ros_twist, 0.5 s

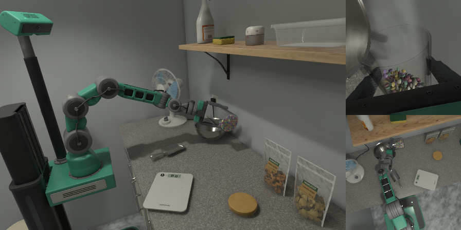R 781 -88 174, 85 -44 -31, 32 -5 95, 98. Camera 201 -1004 618, 29 89 -36, 93 -35 -9

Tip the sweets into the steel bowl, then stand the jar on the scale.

twist: {linear: {x: 0.015, y: 0.023, z: 0.001}, angular: {x: -0.40, y: 0.09, z: 0.11}}
gripper: {position: 0.088}
